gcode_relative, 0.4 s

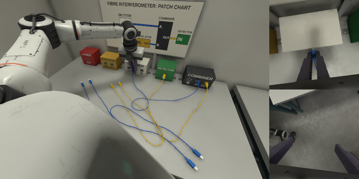R 282 -543 233, 0 0 -100, 0 -100 0, 128. L 531 468 57, 26 13 -96, 44 -90 0, 11. Base. Head 45 45. Camera 126 57 455, 50 50 -71, 71 -71 0

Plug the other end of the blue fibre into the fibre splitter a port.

T2 G91 G1 X9.0 Y4.9 Z-0.5 A0.0 B0.0 C0.0 S0.2
M100 (base) -0.4 -0.1 0.0
